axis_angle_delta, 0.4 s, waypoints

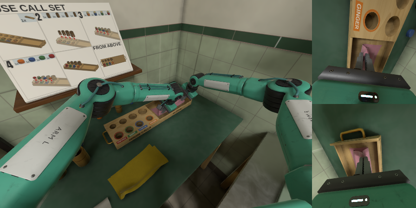R 799 -301 879, 35 20 -92, -79 -46 -40, 2. L 698 -135 878, 33 21 -92, 80 46 39, 8. Base. Head -8 40. Camera 141 -15 1414, 76 -10 -65, -14 -99 0

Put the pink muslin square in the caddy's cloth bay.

right position: -0.2 -0.1 -0.8; rotation: -0.46 0.89 0.03 1.7; gripper: 0.5
left position: -0.2 -0.1 -0.8; rotation: -0.64 0.77 0.07 1.6; gripper: 0.5
base: 0.0 0.0 0.0
